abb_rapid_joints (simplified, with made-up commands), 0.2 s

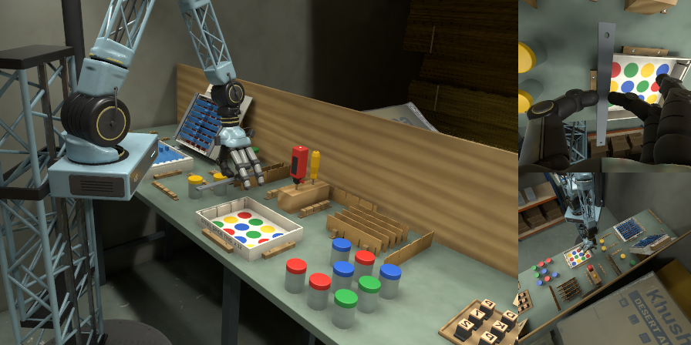R joints -54 20 -23 140 -9 19 90, 434 189 124, 13 -14 -98, 65 -73 19, 13, tips 0 -21 158, 30 95 176, 0 15 160, -30 100 175. Torso joints 564. Base. Camera 481 -1136 672, 2 93 -37, 100 0 6
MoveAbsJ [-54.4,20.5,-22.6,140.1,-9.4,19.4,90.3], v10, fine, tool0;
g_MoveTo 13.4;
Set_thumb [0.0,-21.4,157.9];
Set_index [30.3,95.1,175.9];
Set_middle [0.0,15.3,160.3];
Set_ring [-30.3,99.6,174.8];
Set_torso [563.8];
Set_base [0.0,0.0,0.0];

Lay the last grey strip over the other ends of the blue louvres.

MoveAbsJ [-56.4,19.7,-14.2,139.8,-15.3,22.1,105.5], v400, fine, tool0;
g_MoveTo 0.0;
Set_thumb [0.0,-9.4,151.4];
Set_index [30.3,94.8,176.0];
Set_middle [0.0,-4.4,148.3];
Set_ring [-30.3,99.3,174.9];
